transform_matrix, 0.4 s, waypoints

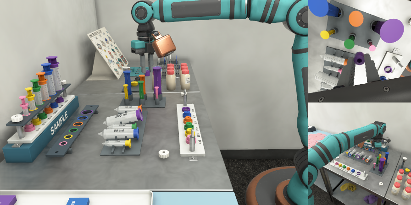R 625 -379 163, 0 -1 -100, -99 -14 0, 21. Camera 941 641 430, -29 -88 -36, -94 33 -4
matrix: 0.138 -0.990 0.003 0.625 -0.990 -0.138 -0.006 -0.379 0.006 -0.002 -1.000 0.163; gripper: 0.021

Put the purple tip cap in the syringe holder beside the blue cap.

matrix: 0.138 -0.990 0.001 0.523 -0.990 -0.138 0.000 -0.255 0.000 -0.001 -1.000 0.096; gripper: 0.000
